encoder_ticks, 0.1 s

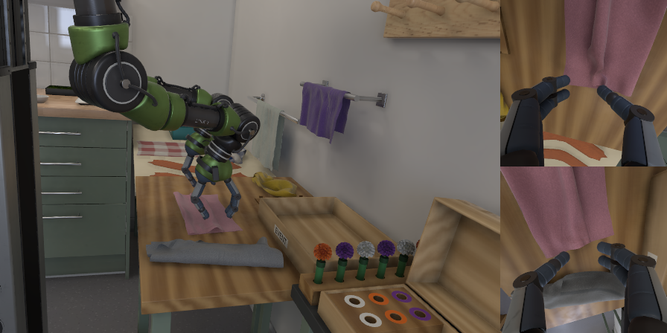R joints -33 3 78 19 -105 36, 373 -4 58, 15 1 -99, 99 -5 15, 41, tips 0 -30 146, 12 28 146, -12 29 147. L joints 4 -7 89 2 -112 2, 367 237 58, 15 -1 -99, -98 -11 -15, 40, tips 0 29 146, 12 -28 147, -12 -28 147. Torso joints 794. Camera 199 -919 455, 25 93 -28, 97 -23 10
1675,2082,2930,2263,850,2457,41,0,-30,146,12,28,146,-12,29,147,2099,1963,3057,2072,770,2066,40,0,29,146,12,-28,147,-12,-28,147,794

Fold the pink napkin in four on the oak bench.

1682,2035,3000,2260,863,2484,40,0,-28,145,12,27,146,-12,28,146,2127,1931,3104,2078,787,2071,39,0,29,146,12,-28,147,-12,-28,147,794
